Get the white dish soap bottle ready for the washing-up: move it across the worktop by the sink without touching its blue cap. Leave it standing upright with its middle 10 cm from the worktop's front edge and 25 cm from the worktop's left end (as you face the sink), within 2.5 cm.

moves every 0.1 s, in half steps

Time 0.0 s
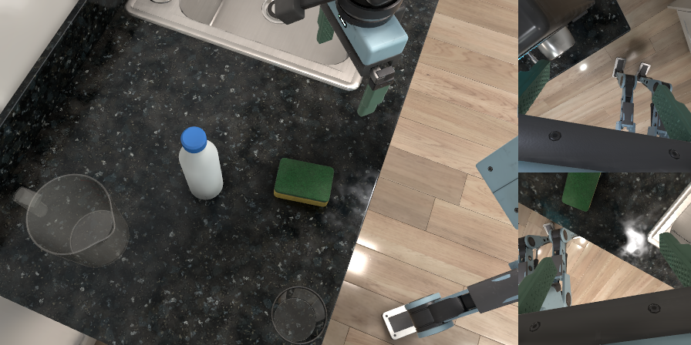C568 R530635336500600501461499592110e595597375 L579650140500600500461500592110e656598133

hold
R498502501499500503500
R492506502497498506500
R483514502492496511500
R472524503489492517500
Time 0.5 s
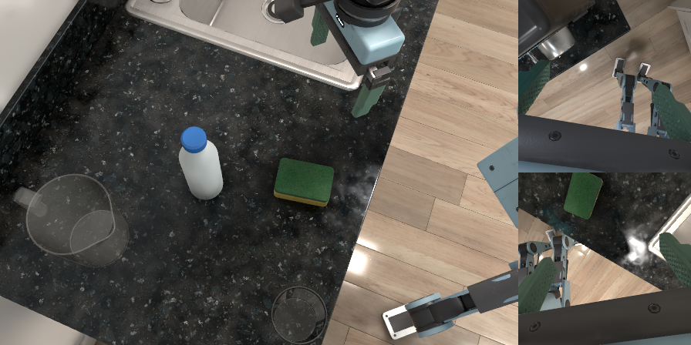C568 R528637337494600497459501591110e595600377 L580650140500600500461500592110e656598133

R464530505485490523500
R460532505482490525500
R459532503482490527500
R458532501482490527500
R458532501482490527500
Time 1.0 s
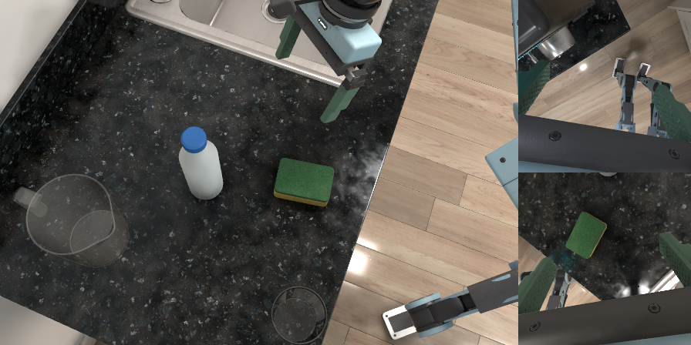C568 R517646338471593479450504586110e596615387 L580650140500600500461500592110e656598133

R459532503482490527500
R460530501482490527500
R460530501483490529500
R460530501483490529500
R462530500482490527500
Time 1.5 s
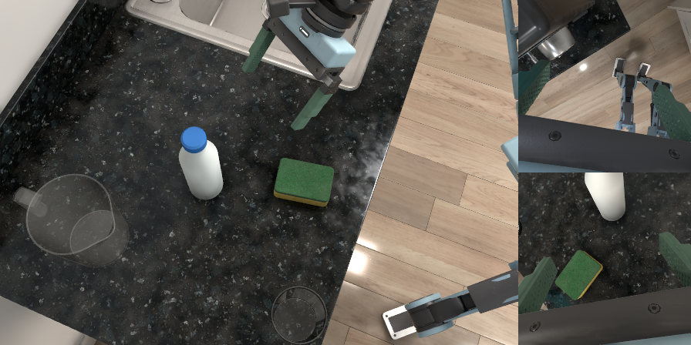C568 R506654339452578461441503580110e599629392 L580650140500600500461500592110e656598133

R461530498482490527500
R461528495481490528500
R462526492482490527500
R466524491485490523500
R474518489487492518500
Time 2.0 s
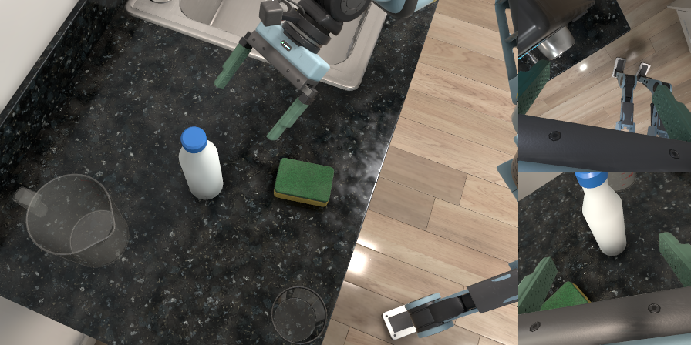C568 R496661337440558445433501574110e600638395 L579650140500600500461500592110e656598133

R483512489491496514500
R492506493495498507500
hold
R500500500500500500500
hold
hold
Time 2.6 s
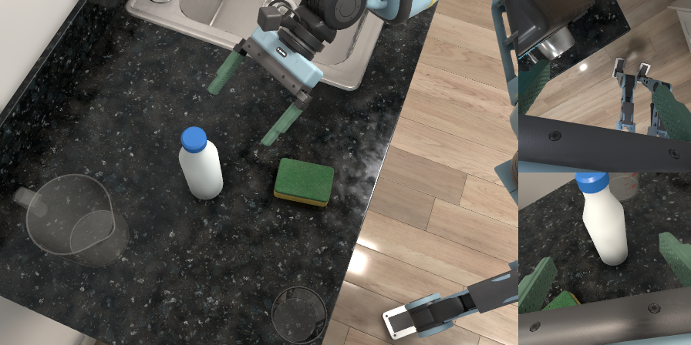C568 R494663336438553442432500573110e599640395 L579650140500600500461500592110e656598133

R495504496
R486512487
R471526474
R457538461
R450544456
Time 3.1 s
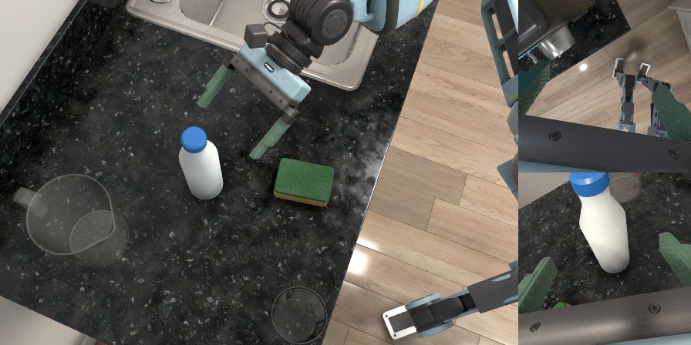C568 R489668331438553442432500573110e592641394 L580650140500600500461500592110e656598133

R449544454
R456540458
R464532465500500500468
R475522474
R485514483
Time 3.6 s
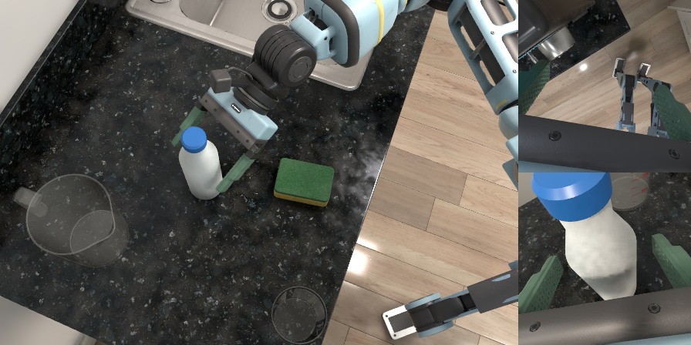C568 R478677321438553442431500573089e577645391 L579650140500600500461500592110e656598133

R491508491
hold
hold
R500500500500500500477
R500500500
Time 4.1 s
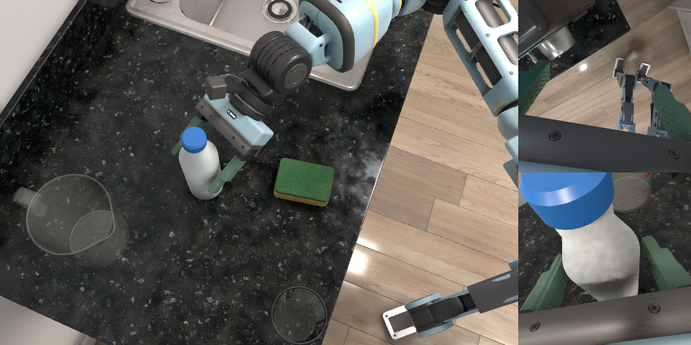C568 R476678320438553442432500573070e576646391 L580650140500600500460500592110e656598133

hold
hold
hold
hold
R500488500
R502476499
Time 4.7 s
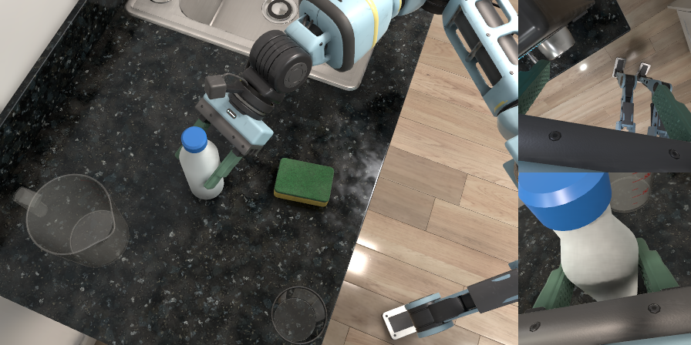C568 R476677320439553442431500573059e576646391 L579650140500600500461500592110e656598133

R505464497
R509462495
R505474497
hold
hold
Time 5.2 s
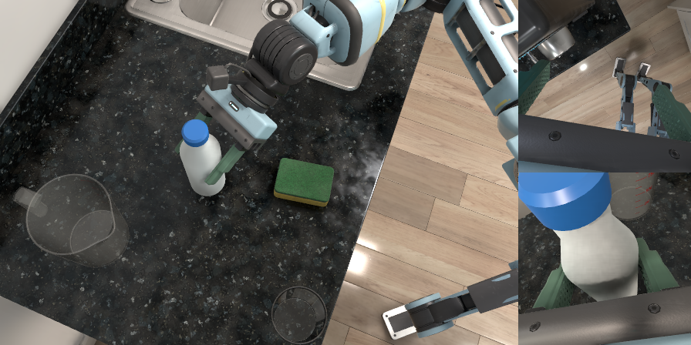C568 R478671319438553442431500573060e576646391 L579650140500600500461500592110e656598133

R507496487500496500500
R518494475500490500500
R539492453501482502500
R556492435498474501500
R572492427498468501500
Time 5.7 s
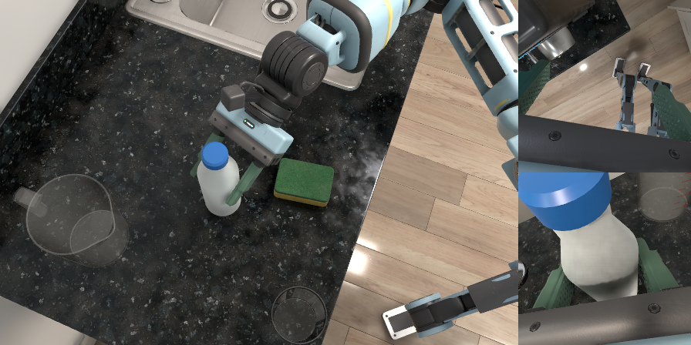C568 R487670307448553433421500561060e576646391 L579650140500600500461500592110e656598133

R581496426500464500500
R588500434500466500500
R588504443500466500500
R581512456500470500500
R568520470500474500500e509508504
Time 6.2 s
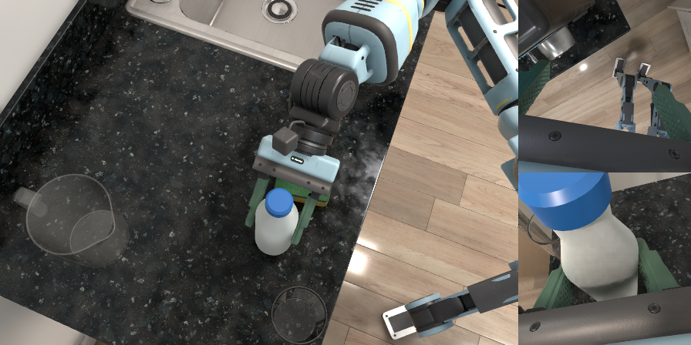C568 R509672292470553421407500535060e577645391 L579650140500600500461500592110e656598133

R547530482500482500500e509506504
R527532491500490500500
R512528498
R504518500
R500508500
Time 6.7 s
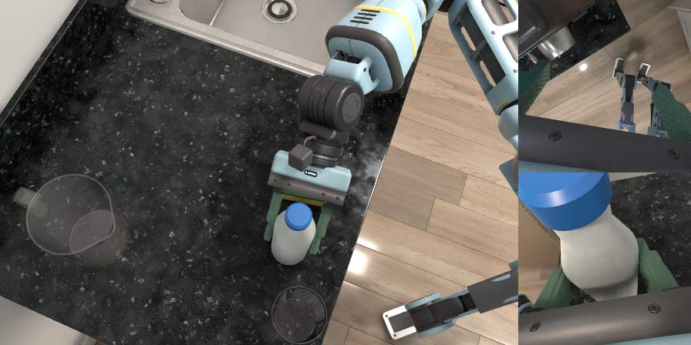C568 R514678290475553419404500529060e579646392 L579650140500600500461500592110e656598133

hold
hold
hold
R500500500500500500514
hold
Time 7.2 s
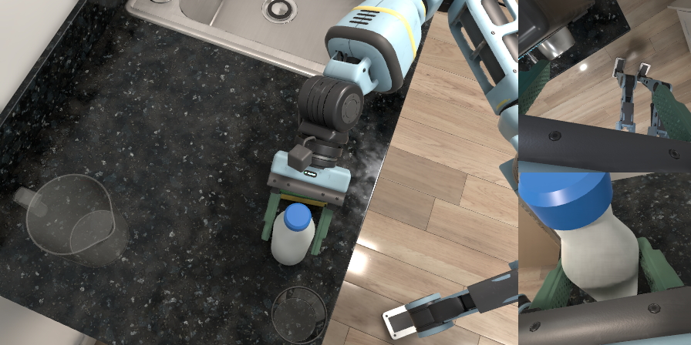C568 R514678290475553419404500529072e578646392 L579650140500600500461500592110e656598133

hold
hold
R502496508500500500537
R506488520
R512472541
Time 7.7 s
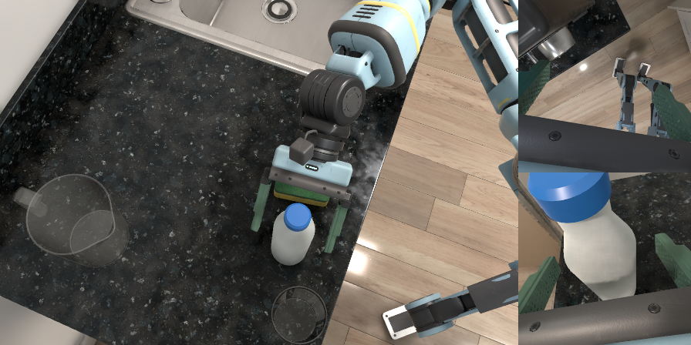C568 R515677292475553419404500529102e580645392 L579650140500600500461500592110e656598133

R520454564
R522440577
R523436578
R518444565
R512458545
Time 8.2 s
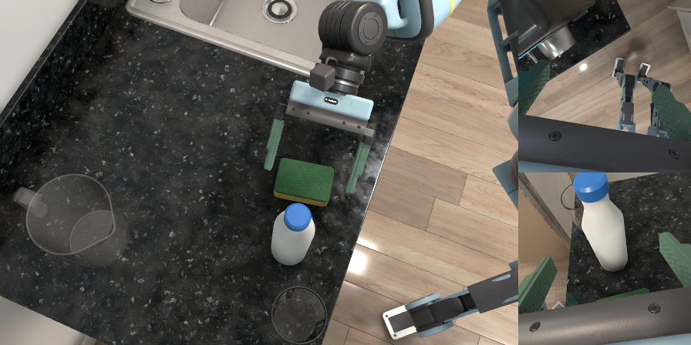C568 R521661311475553419404500529110e598642395 L580650140500600500460500592110e656598133

R507476523
R502490508
hold
R500500500
hold
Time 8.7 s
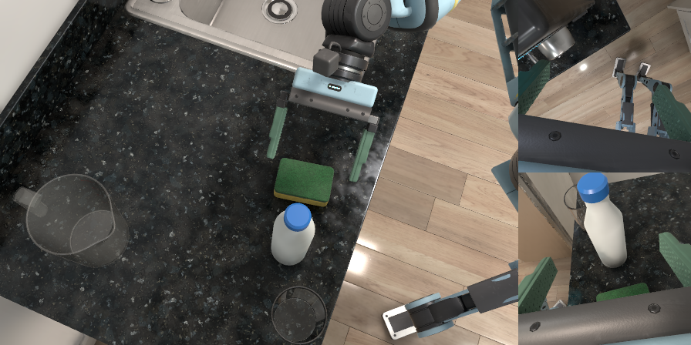C568 R521659313475553419404500529110e600642395 L579650140500600500461500592110e656598133

hold
hold
hold
hold
hold
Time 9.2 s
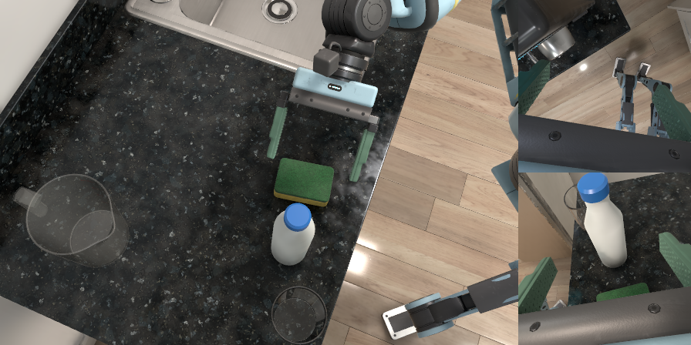C568 R521659313475553419404500529110e600642395 L579650140500600500461500592110e656598133

done
